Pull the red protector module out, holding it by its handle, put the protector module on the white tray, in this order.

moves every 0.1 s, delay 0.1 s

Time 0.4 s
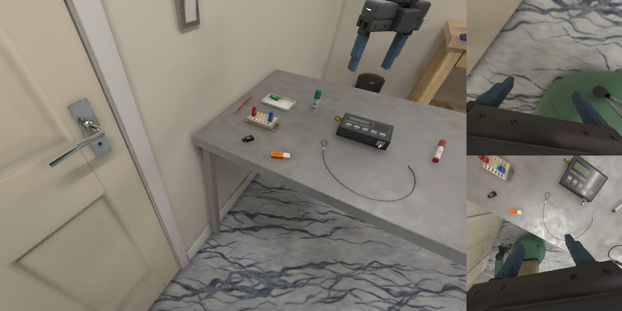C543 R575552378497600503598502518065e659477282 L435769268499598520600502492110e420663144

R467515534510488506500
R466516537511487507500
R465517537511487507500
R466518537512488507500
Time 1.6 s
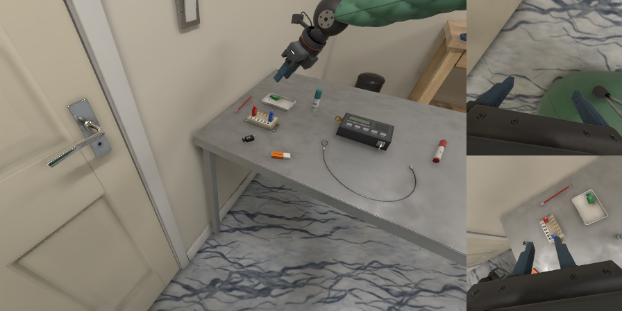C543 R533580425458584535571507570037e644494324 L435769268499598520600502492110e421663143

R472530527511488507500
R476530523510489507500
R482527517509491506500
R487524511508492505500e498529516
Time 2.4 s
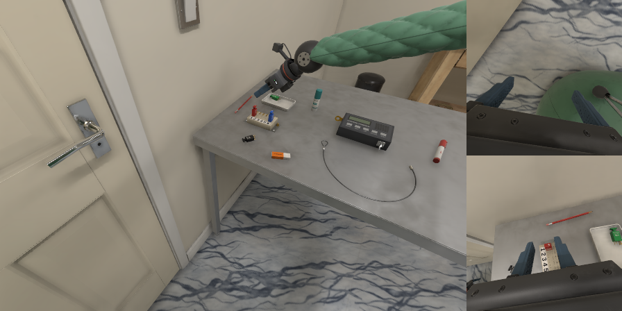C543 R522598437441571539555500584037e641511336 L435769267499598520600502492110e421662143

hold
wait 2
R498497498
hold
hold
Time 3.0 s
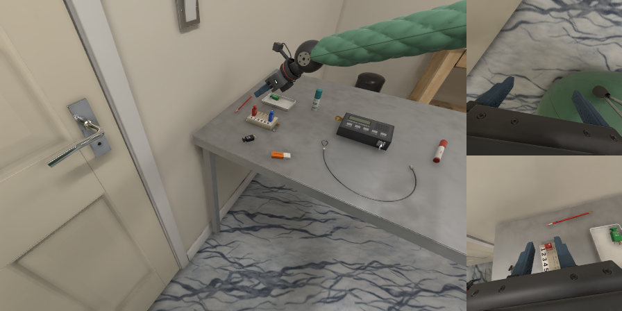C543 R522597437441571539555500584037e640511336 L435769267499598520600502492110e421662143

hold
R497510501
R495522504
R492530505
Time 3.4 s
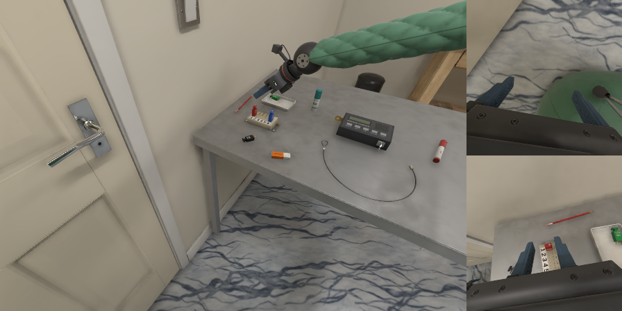C543 R521602438441571539555500584037e639513339 L435769268499598520600502492110e421662143

R492529505
R493522503
R495515502
R497506500
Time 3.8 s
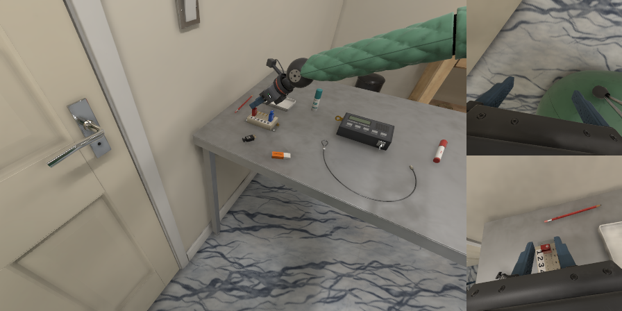C543 R518612439441571539555500584037e635517343 L435769267499598520600502492110e421662143

hold
hold
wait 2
R499499499500500500462
hold
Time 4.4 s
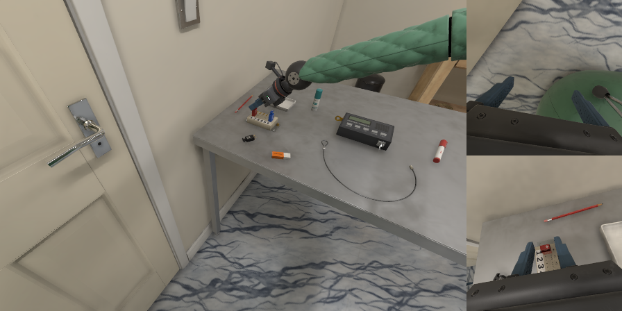C543 R518613440441571539555500584037e634517344 L435769267499598520600502492110e421662143

R499498499
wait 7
R499497499
hold
hold
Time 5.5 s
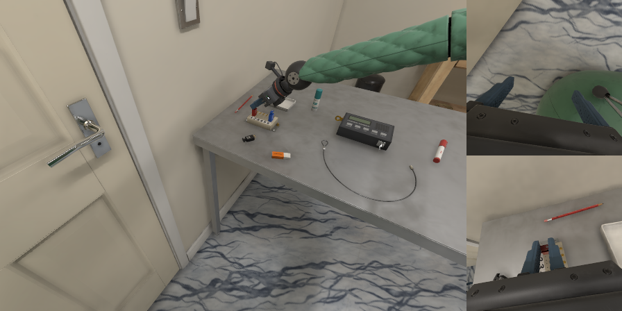C543 R518613440441571538555500584016e634517343 L435769267499598520600502492110e421662143

R499494499
R499492499
R499489498
R499486498
R499482498
R500482498
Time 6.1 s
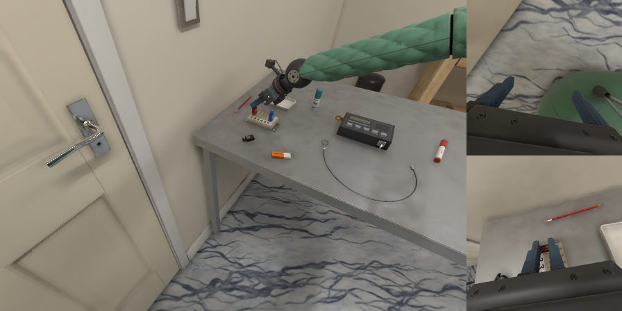C543 R518610439441571538555500584016e635515342 L435768267499598520600502492110e421662142

R500487498
R500490500
R499493500
hold
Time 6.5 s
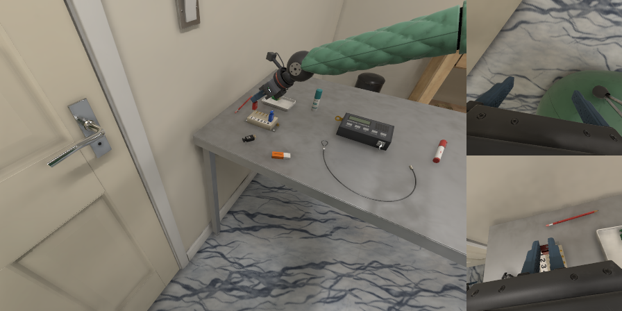C543 R518605440441571539555500584016e636514341 L435769267499598520600502492110e421662143

R499498498
hold
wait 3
R499499499
hold
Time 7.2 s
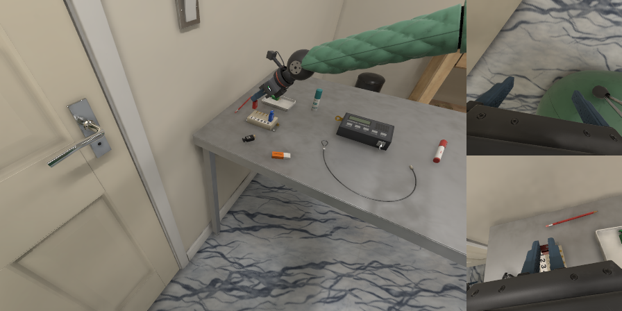C543 R518605440441571539555500584016e636514341 L435769267499598520600502492110e421662143

hold
hold
R501497499502496496500
R502495500503492493500
R504494502504489490500
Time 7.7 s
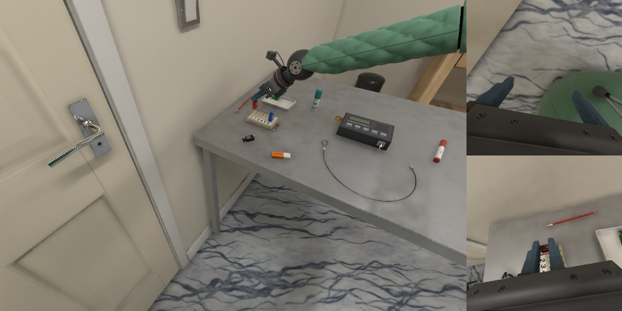C543 R518605440442572538552497586016e636515341 L435769267499598520600502492110e421662143

R506495503504488488500
R507495505504487486500
R508496505505486486500
R509497506505486486500
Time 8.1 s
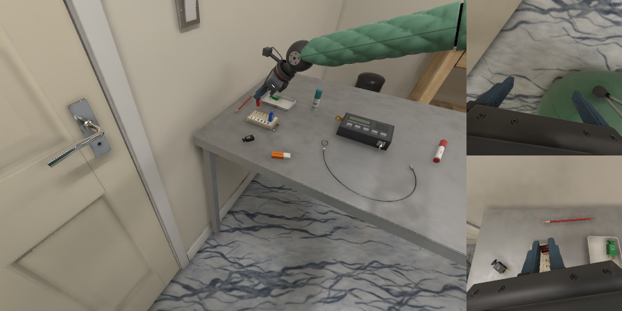C543 R521603442449580532533484593016e635515343 L435769267499598520600502492110e421662143

R511499507505487486500
R511500507504487486500
R512501508504487487500
R513501509505486486500
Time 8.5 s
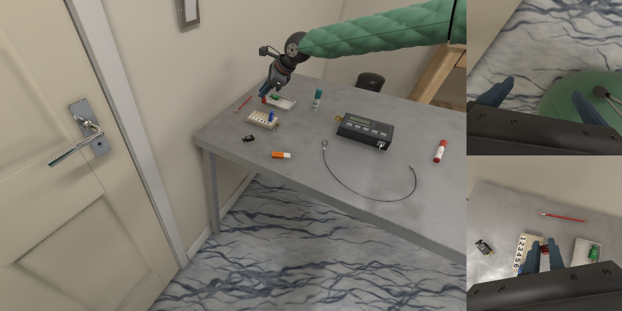C543 R526603445460587528510474596016e631514345 L435769267499598520600502492110e421662143

R514502509505487486500
R514503509505487486500
R514504509505487486500
R514505510505486486500
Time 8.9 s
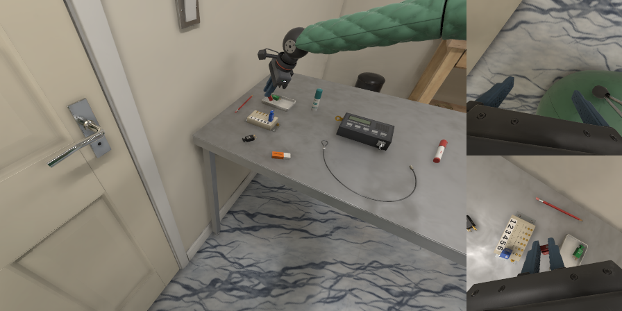C543 R532605449472592528486467593016e628513347 L435769267499598520600502492110e421662143

R514505510505486486500
R515506510505486486500
R514506509505487487500
R514506510505487487500
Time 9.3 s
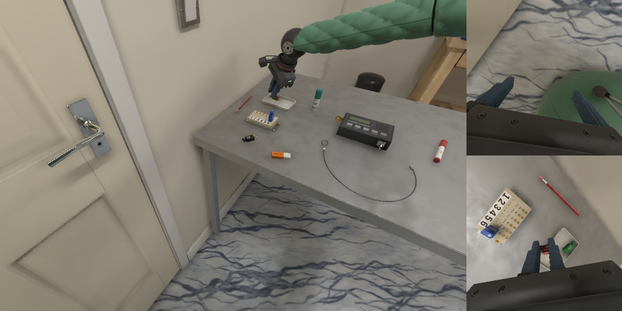C543 R538609454484594529460467586016e624512348 L435769267499598520600502492110e421662143

R515506510505486486500
R514507509505486486500
R512507508505487486500
R512508508505487486500
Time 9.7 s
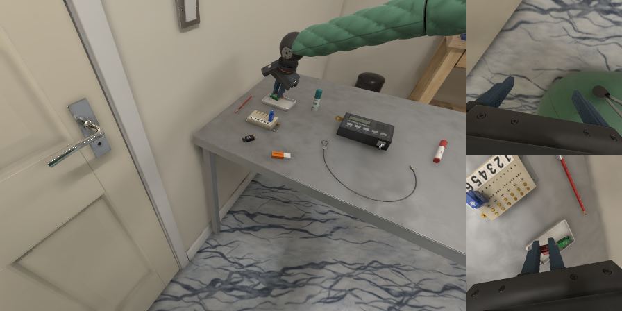C543 R544612458495594533441470575016e621511350 L435769267499598520600502492110e421662143

R512507508505487486500
R511507507505487486500
R510507506505486486500
R509508505505486487500
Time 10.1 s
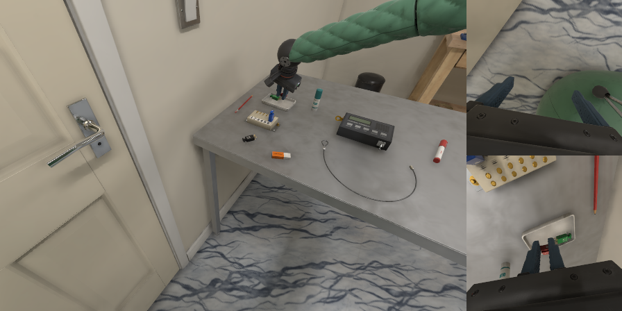C543 R549616461506592540423479560016e617510351 L435769267499598520600502492110e421662143

R507507504504487488500
R505506503504490489500
R502504502503492491500
R501502500502495495500
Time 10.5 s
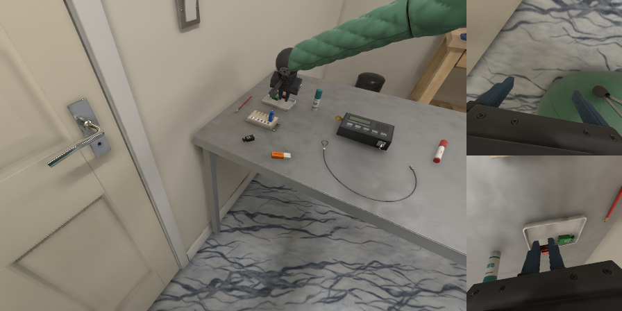C543 R553620464515586548410492542016e613508353 L435769267499598520600502492110e421662143

R500499499
hold
hold
R500506499
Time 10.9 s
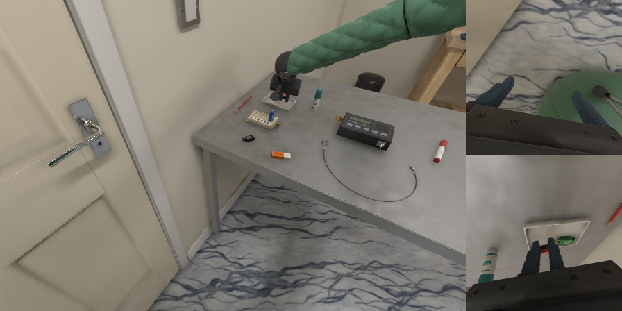C543 R553620464516586549408494539016e613508353 L435769267499598520600502492110e421662143

R500513499
R500513499e497513507
R499508500e498511505
R499503499e498508504
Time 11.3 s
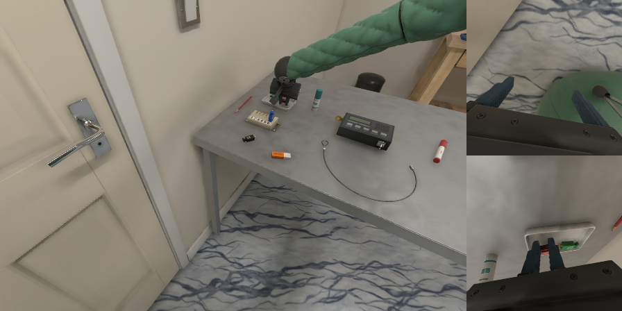C543 R553625464516586549408495539016e613511354 L435769267499598520600502492110e421662143

hold
hold
hold
R499498499500500500510
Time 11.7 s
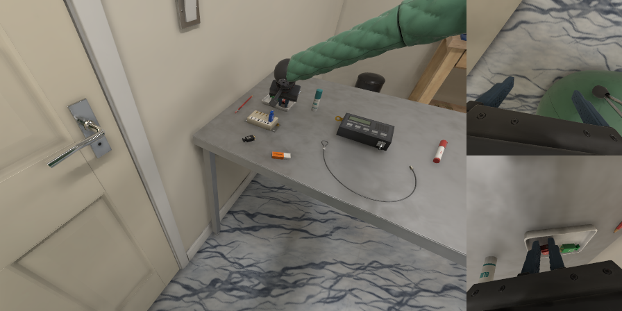C543 R553626464516586549408495539016e613512355 L435769267499598520600502492110e421662143

hold
hold
hold
R500496499
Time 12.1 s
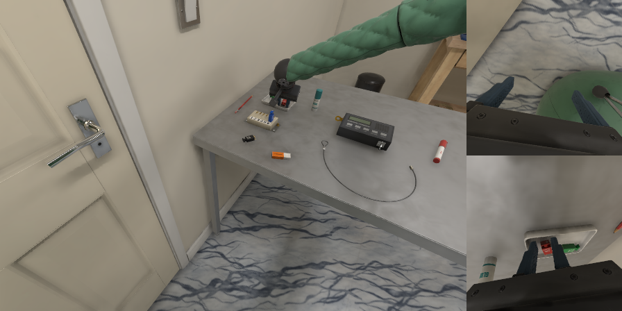C543 R553626464516586549408495539026e613512355 L435769267499598520600502492110e421662143

R499489498
R499480497
R498470495
R498463493
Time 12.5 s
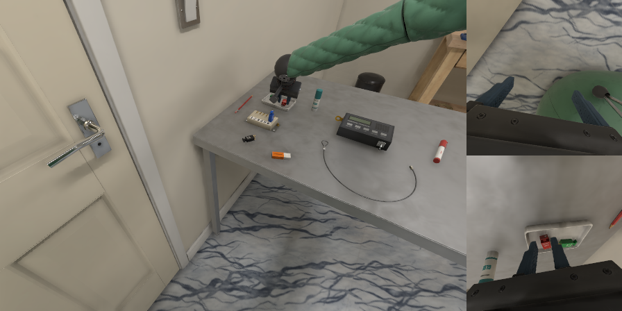C543 R553620463516586549408494539026e614508352 L435769267499598520600502492110e421662143

R496459491
R496460489
R496464489
R496472490e504491493
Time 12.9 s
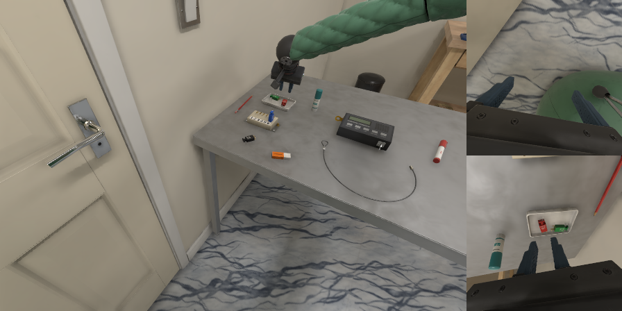C543 R552604459516586549408494539026e617499347 L435769267499598520600502492110e421662143

R498483494
hold
R499498499
hold
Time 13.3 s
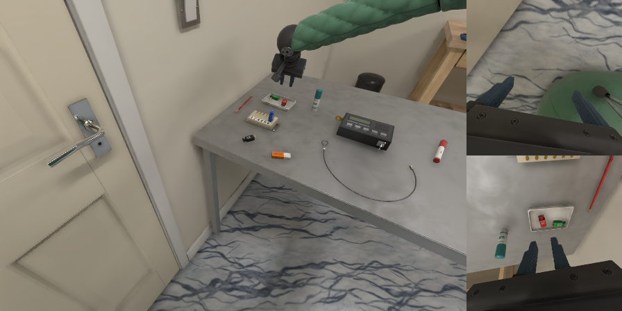C543 R551600458516586549408494539026e618497346 L435769267499598520600502492110e421662143

hold
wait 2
R500497498
hold
R499498499
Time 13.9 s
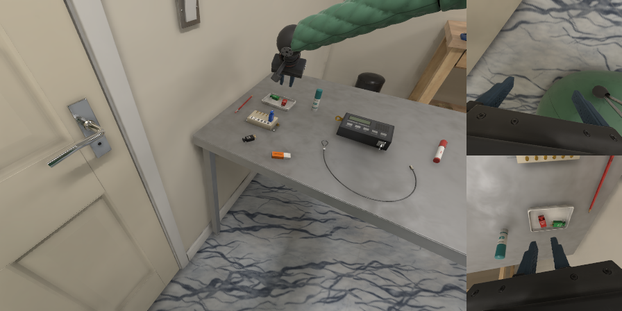C543 R551599458516586549408494539026e618497345 L435769267499598520600502492110e421662143

hold
hold
hold
hold
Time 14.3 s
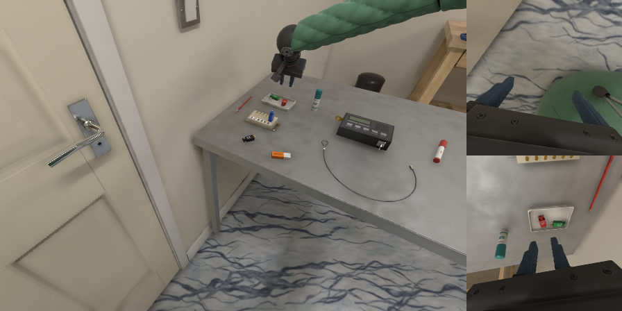C543 R551600458516586549408495539026e618497346 L435769267499598520600502492110e421662143

hold
hold
hold
hold
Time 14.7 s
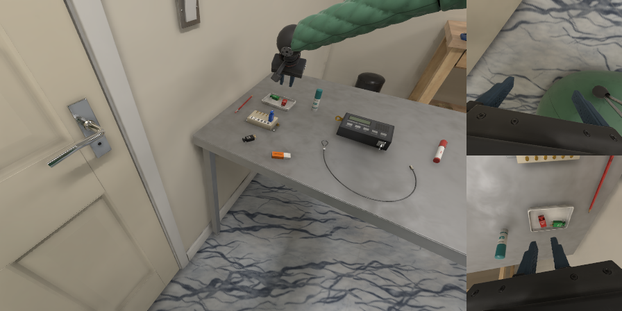C543 R551600458516586549408494539026e618497346 L435769267499598520600502492110e421662143

hold
hold
hold
hold
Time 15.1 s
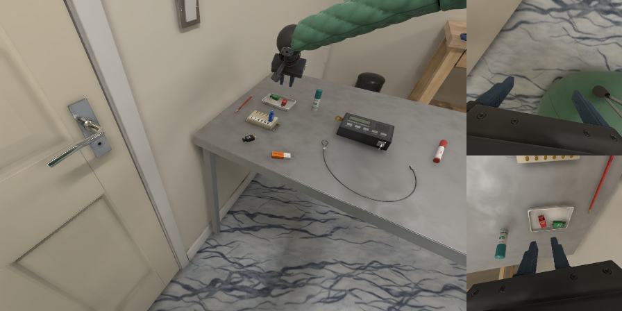C543 R551600458516586549408494539026e618497346 L435769267499598520600502492110e421662143

done
